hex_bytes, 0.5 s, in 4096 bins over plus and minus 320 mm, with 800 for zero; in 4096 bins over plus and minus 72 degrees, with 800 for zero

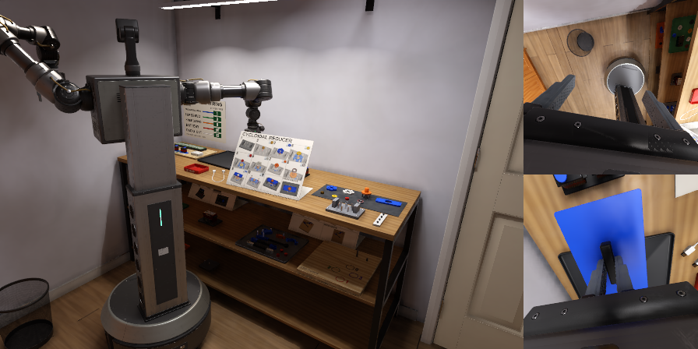R -45 517 2020, 0 100 0, -57 0 -82, 15. L -990 202 1655, 0 100 0, 82 0 57, 110. Base. Camera 639, 1 32 95, 100 -2 0

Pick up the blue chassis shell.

B7A7DF8087FC7FF7EFF0C800800800800800800000800800800
